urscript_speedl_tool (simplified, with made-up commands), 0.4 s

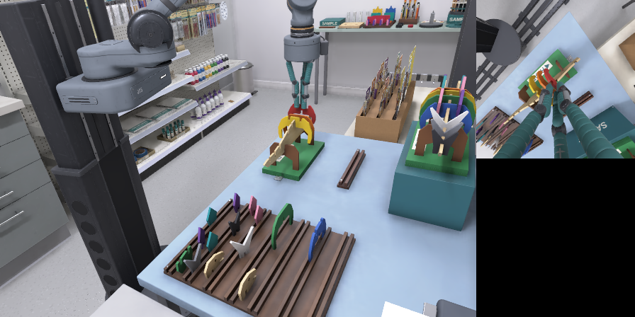R 159 372 961, -1 100 1, 51 0 86, 11. Base. Camera 1342, -5 49 87, 100 9 0

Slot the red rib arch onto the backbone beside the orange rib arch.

speedl(in_tool([-0.002, 0.001, 0.018, 0.00, 0.00, 0.00]), a=5)
rq_move(255)
set_base([0.000, 0.000, 0.000])
